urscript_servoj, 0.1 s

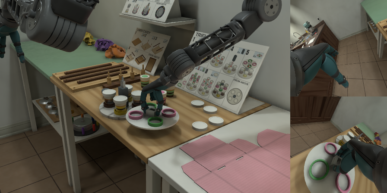R joints -26 21 -48 100 -46 -55 81, 211 -89 76, 0 0 -100, 99 -14 0, 32, tips 15 22 124, 25 69 125, 7 69 125, -10 41 58. L joints 28 15 -32 82 9 -66 31, 632 148 282, 0 0 -100, -100 0 0, 96, tips 15 12 123, 21 -106 124, 4 -106 125, -13 -107 122. Torso joints 768. Base. Camera -246 750 551, 46 -79 -40, -87 -50 -1
servoj([-0.4494, 0.3749, -0.8394, 1.7486, -0.8057, -0.9659, 1.4176]) # right
rq_move(171) # right
set_thumb([0.015, 0.022, 0.124]) # right
set_index([0.025, 0.069, 0.125]) # right
set_middle([0.007, 0.069, 0.125]) # right
set_ring([-0.010, 0.041, 0.058]) # right
servoj([0.4875, 0.2658, -0.5604, 1.4244, 0.1500, -1.1515, 0.5397]) # left
rq_move(0) # left
set_thumb([0.015, 0.012, 0.123]) # left
set_index([0.021, -0.106, 0.124]) # left
set_middle([0.004, -0.106, 0.125]) # left
set_ring([-0.013, -0.107, 0.122]) # left
set_torso([0.768])
set_base([0.000, 0.000, 0.0000])

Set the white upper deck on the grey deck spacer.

servoj([-0.4472, 0.4192, -0.8044, 1.9255, -0.7006, -1.0849, 1.3244]) # right
rq_move(210) # right
set_thumb([0.018, 0.057, 0.112]) # right
set_index([0.022, 0.050, 0.119]) # right
set_middle([0.005, 0.052, 0.119]) # right
set_ring([-0.010, 0.042, 0.057]) # right
